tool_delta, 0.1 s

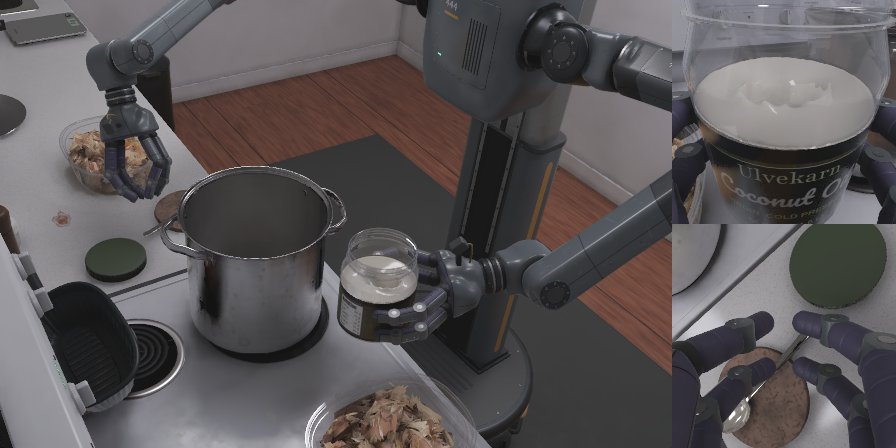R -336 901 1235, 26 85 -46, -95 30 2, 14, tips 22 -17 176, 22 17 176, -22 17 176, -22 -17 176. L 119 833 881, -97 17 -15, -15 -1 99, 106, tips 22 63 176, 22 -62 177, -22 -64 176, -22 64 176. Camera 1006, 4 61 79, 100 -6 0

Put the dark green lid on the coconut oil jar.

R511503501490497462500t500500500i500500500m500500499r500500500 L502501499500500500485t500472498i500544494m500545494r500455494
